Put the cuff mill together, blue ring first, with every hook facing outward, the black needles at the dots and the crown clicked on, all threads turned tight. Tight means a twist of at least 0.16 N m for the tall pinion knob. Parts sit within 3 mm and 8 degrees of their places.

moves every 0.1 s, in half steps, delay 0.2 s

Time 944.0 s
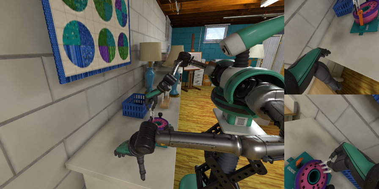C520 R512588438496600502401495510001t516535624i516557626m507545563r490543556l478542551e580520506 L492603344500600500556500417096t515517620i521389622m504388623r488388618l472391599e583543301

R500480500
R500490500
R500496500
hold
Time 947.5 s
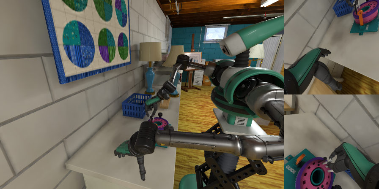C520 R512599438496600504401495513004t515533624i516560626m507545563r490543556l478542551e577525504 L492603344500600500556500417096t515517620i521389622m504388623r488388618l472391599e583543301

R518460544502502499500t500498500m500500502r500500503l500500503e528472537
R530478574502504499500m500499507r500499504l500499504e541476556
R542494603503504498500m500499505r500498507l501497506e557488580
R550506626505504497500m500498505r500499504l501498503e575496594
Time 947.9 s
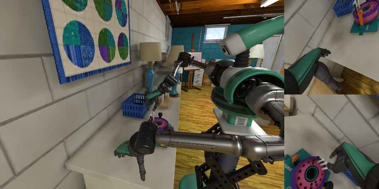C520 R515591446496600504401495514008t515531624i516563626m507544566r490543559l478542553e583519512 L492603344500600500556500417096t515517620i521389622m504388623r488388618l472391599e583543301

R554506635506504498500m500499504r500500503l500500502e588504595
R555506637506504498500r500500502l500500502e597510588
R557506636505504497500r500500502e610514582
R557506636505506497500m499501502e618522572
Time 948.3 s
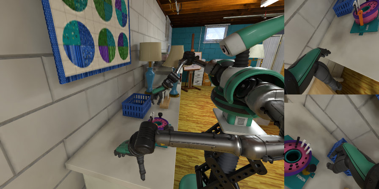C520 R528593477497600508402496517007t515531624i516563626m507542572r490541564l478540558e601520532 L492603344500600500556500417096t515517620i521389622m504388623r488388618l472391599e583543301

R556506634507506495500r500499501l501500501e625538565
R554506635507504495500r500499501e628560552
R554506638505504497500
R555504637506506498500m500500501r500500501l500499501
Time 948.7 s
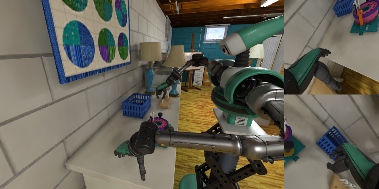C520 R540594506500599511402498520008t515531624i516563626m506543574r490540565l479540559e627529546 L492604344500600500556500417096t515517620i521389622m504388623r488388618l472391599e583543301

R555504637506506498500
R555506637507506495500
R555506637507506495500
R554506638506504498500
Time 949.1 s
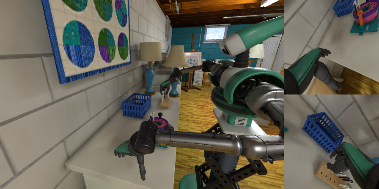C520 R552595534502599515403499524008t515531624i516563626m506543574r490540566l478539560e654542548 L492603344500600500556500417096t515517620i521389622m504388623r488388618l472391599e583543301

R554506635506504498500
R551510627505504497500
R546516612505504497500
R531526580
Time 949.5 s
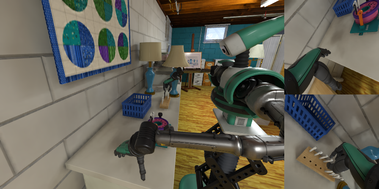C520 R564598562504598517404500527008t515531624i516563626m506543574r490540566l478539560e668550543 L492603344500600500556500417096t515517620i521389622m504388623r488388618l472391599e583543301

R517534546504502499500
R508530519
R503520505
R500508500
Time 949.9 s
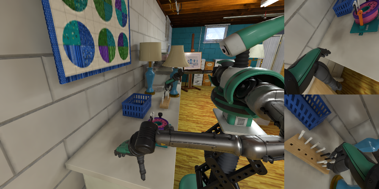C520 R567604571505598519404500528008t515531624i516563626m506543574r490540566l478539560e671551542 L492603344500600500556500417096t515517620i521389622m504388623r488388618l472391599e583543301

hold
hold
R500500500
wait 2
R502514499
R502526496
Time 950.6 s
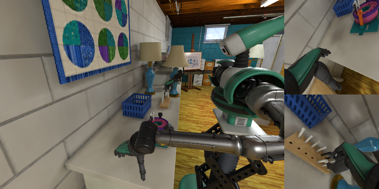C520 R567605571505598520404499528008t515531624i516563626m506543574r490540566l478539560e671551542 L492603344500600500556500417096t515517620i521389622m504388623r488388618l472391599e583543301

R502526496
R502518499e497506499
R500510500e497508499
hold
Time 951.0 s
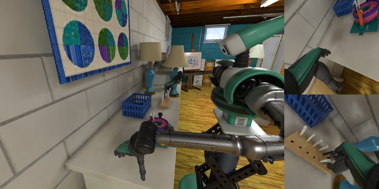C520 R568609570505598520404500528008t515531624i516563626m506543574r490540566l478539560e671551542 L492603344500600500556500417096t515517620i521389622m504388623r488388618l472391599e583543301

hold
hold
Rt500505500i500494500
hold
Rt500505500i501493500
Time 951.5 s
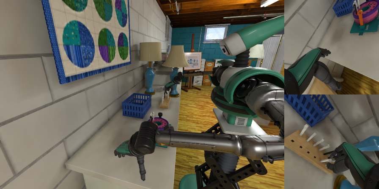C520 R568610571505598520404499528006t515531625i515562626m506543574r490540566l478539560e671551542 L492603344500600500556500417096t515517620i521389622m504388623r488388618l472391599e583543301

Rt500501500
Rt500505498i501493497m500500499r500500499l501500499
Rt501510497i502490496m500500497r500500497l501500497
Rt502514495i502488495
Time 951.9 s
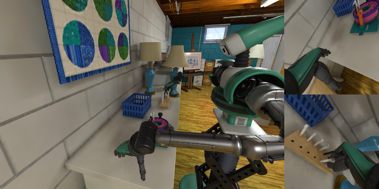C520 R568610570505598520404499528002t515533625i516557626m506543574r490540566l478539560e671551542 L492603344500600500556500417096t515517620i521389622m504388623r488388618l472391599e583543301

Rm500500497r500500497l501500497
Rm500500497r500500497l501501497
Rt501512496m500500497
Rm500500497r500500497l500500498
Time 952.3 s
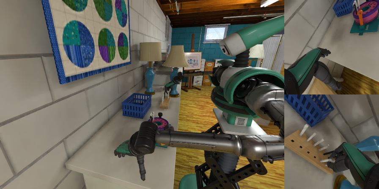C520 R568610571505598520404499528000t515535624i516557626m506543571r490540563l479539556e671551542 L492603344500600500556500417096t515517620i521389622m504388623r488388618l472391599e583543301

Rm500500497l500500498
R500490500m500500497r500501497l500500498
R500472500
R502454499m500500497r500501498l500501498
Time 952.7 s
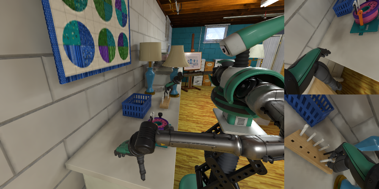C520 R568609571505598520404500528000t515535624i516557625m506544566r490541558l479540553e671551542 L492603344500600500556500417096t515517620i521389622m504388623r488388618l472391599e583543301

R499442496
R496430481
R489420456500502500500m500501498r499501499l500501499
R483414426500504500500
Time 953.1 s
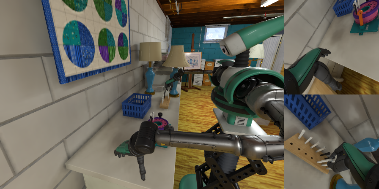C520 R567598569505598520404499528000t515535624i516557625m506544564r490541557l478540551e672551541 L492603344500600500556500417096t515517620i521389622m504388623r488388618l472391599e583543301

R476412402500506500500
R473420383500506500500
R472436371499506498500
R469456363499506498500
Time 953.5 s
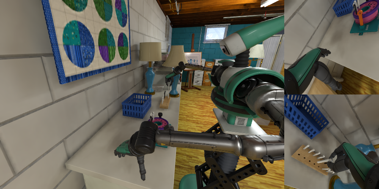C520 R563580550505598520405498532001t515535624i516557625m506545563r490542556l478541551e667547544 L492603344500600500556500417096t515517620i521389622m504388623r488388618l472391599e583543301

R467478357500506500500
R468492355500506500500e393436511
R468498355498506501500e378426499
R467498357498508501500e363418481
